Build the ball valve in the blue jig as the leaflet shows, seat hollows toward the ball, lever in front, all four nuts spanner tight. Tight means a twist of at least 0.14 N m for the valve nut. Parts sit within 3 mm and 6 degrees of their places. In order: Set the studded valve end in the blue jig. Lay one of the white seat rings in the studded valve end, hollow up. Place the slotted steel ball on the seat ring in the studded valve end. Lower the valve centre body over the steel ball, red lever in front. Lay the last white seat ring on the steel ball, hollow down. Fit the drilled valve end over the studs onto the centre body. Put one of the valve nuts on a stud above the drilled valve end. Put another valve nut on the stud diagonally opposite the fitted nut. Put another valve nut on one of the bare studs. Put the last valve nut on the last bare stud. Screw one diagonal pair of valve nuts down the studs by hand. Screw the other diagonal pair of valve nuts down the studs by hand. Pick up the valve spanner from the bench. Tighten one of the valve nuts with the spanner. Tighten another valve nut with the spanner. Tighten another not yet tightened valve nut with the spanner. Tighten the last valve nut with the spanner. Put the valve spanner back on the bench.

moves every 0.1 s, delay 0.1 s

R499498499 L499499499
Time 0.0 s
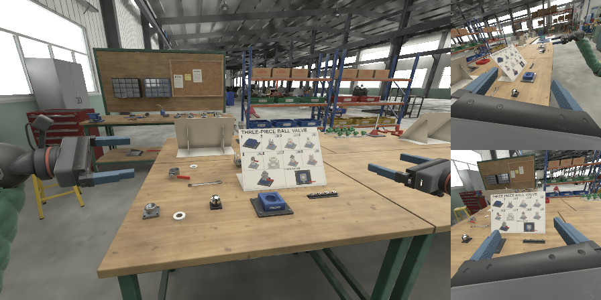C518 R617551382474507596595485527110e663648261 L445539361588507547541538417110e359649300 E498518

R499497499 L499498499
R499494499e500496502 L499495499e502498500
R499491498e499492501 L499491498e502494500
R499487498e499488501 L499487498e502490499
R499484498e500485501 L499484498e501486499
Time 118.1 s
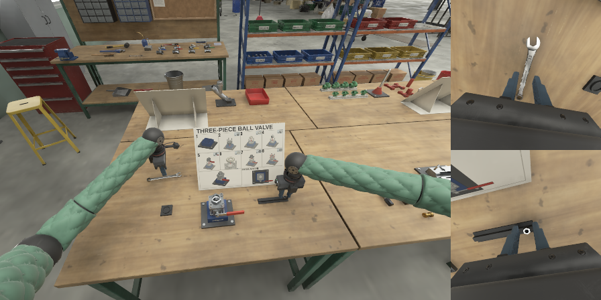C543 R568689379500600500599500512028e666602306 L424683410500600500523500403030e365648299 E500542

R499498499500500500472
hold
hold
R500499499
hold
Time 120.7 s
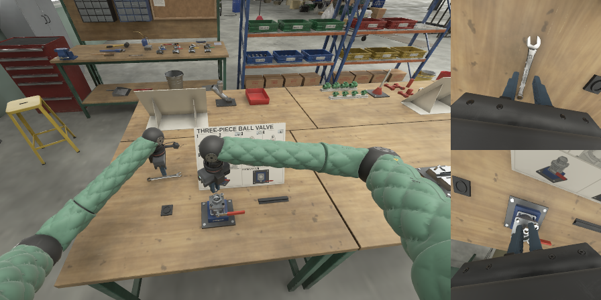C543 R488658365500600500579500561012e615606348 L424683410500600500523500403030e366648299 E500542

R492502497
hold
hold
hold
hold
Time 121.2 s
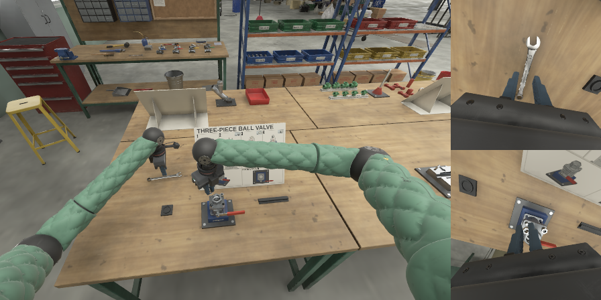C543 R485660365500600500578500563012e610607350 L425683410500600500523500403030e365648299 E500542

hold
hold
R502499499
hold
hold
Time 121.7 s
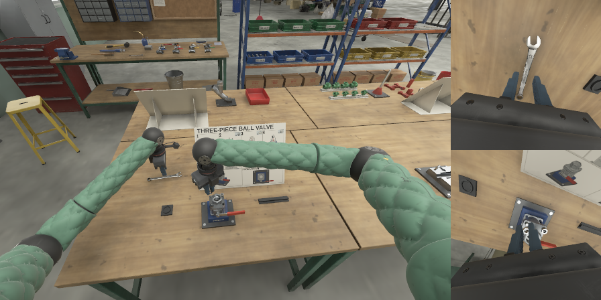C543 R485660365500600500578500563012e610607350 L425683410500600500523500403030e366648299 E500542

hold
R501501499
R501504499
R501508499
R502511499
R502510498
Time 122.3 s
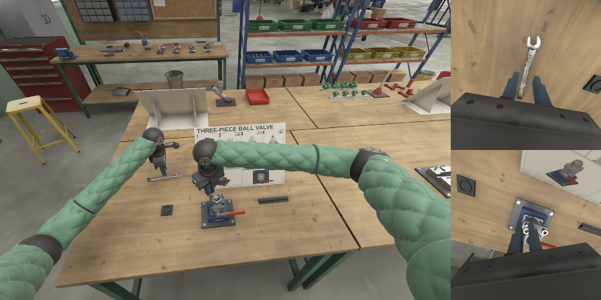C543 R485662365500600500578500563012e610608349 L425683410500600500523500403030e366648299 E500542

R501508498
R500504499
R501502499
hold
hold
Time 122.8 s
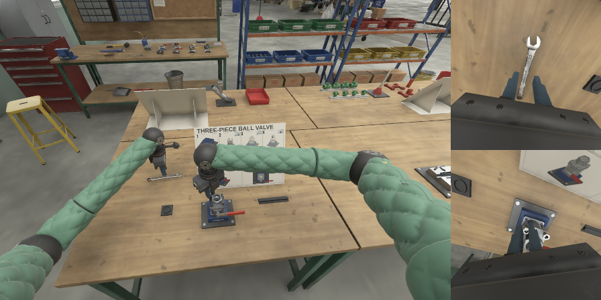C543 R485666365500600500578500563012e610610349 L425683410500600500523500403030e365648299 E500542

R501499499
R501497499
hold
R501496499
hold
hold
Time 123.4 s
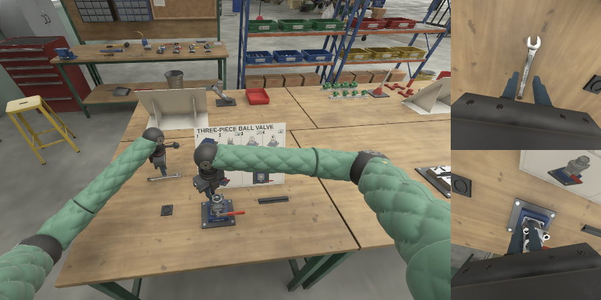C543 R485666365500600500578500563012e610610348 L425683410500600500523500403030e366648299 E500542

R500497499500500500508
R500499498500500500540
R501501498500500500540
R501500499500500500540
R501499500500500500534
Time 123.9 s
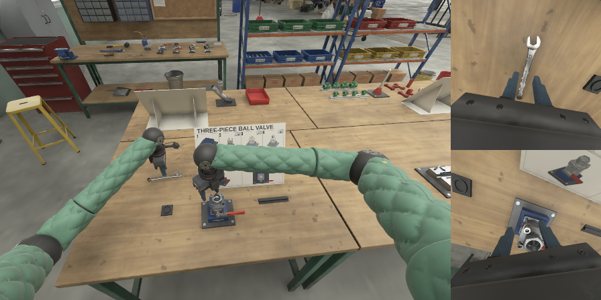C543 R485666365500600500578500563063e610610349 L425683410500600500523500403030e366648299 E500542

hold
hold
R502499498
R503499497500498500500
R505500495500495500500
R508500493500491500500
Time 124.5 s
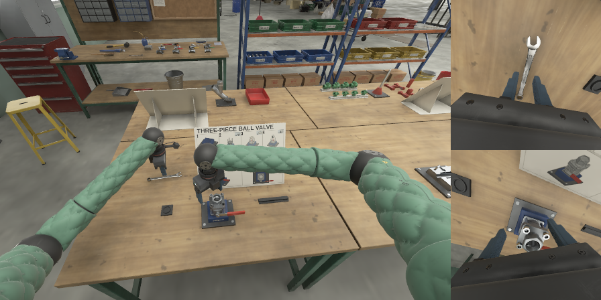C543 R486666364500600500577500563086e610610349 L425683410500600500523500403030e366648299 E500542

R511501490500488500500
R512502489500486501500
R512502489500487501500
R509501492500490500500
R506500495500491500497
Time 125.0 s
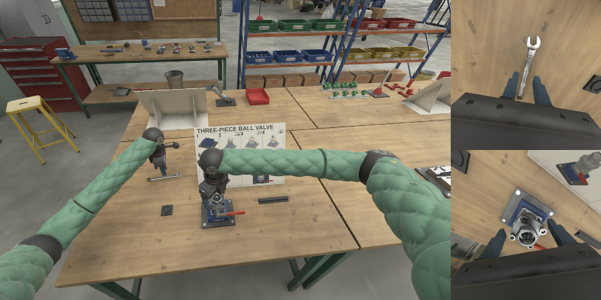C543 R490667360500600500562500579086e616608347 L425683410500600500523500403030e365648299 E500542

R503499497500484500500
R502499498500477500500
R501499499500483500497
R501498499500497500500
R501498499500512500497
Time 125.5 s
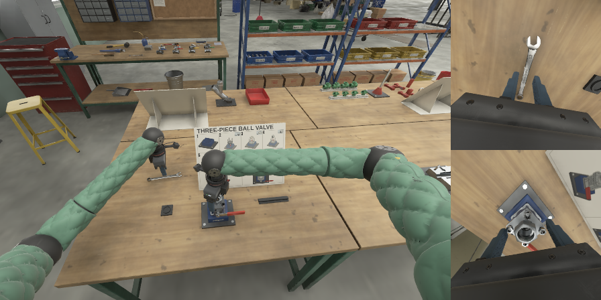C543 R492667359500600500537500593080e617604348 L424683410500600500523500403030e365648299 E500542

R501499499500524500500
R501499499500538500497
R501499499500548500500
R501499499500543500500
R500499498501531500506
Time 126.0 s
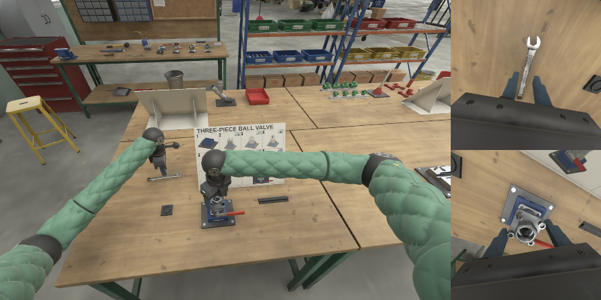C543 R492667359500600500579500562075e617611345 L424683410500600500523500403030e365648299 E500542

R500499498501517500500
hold
hold
hold
hold
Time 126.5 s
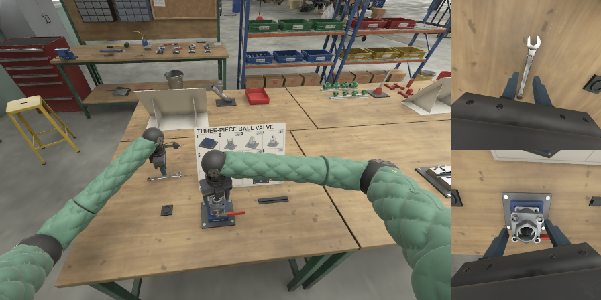C543 R492667359500600500593500536076e617614343 L424683410500600500523500403030e365648299 E500542

R501499499500496500500
R501499499500477500500
R501498499500456500500
R501498499500447500500
R501498499500448500497
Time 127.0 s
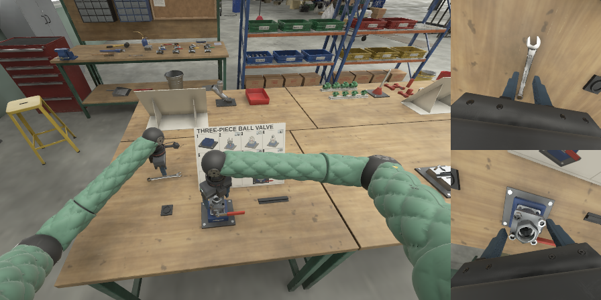C543 R492667359500600500576500565081e617610345 L424683410500600500523500403030e365648299 E500542

R501498499500468500500
R501498499500493500500
R501499499500511501497
R501499499500524501500
R501499498500538500497
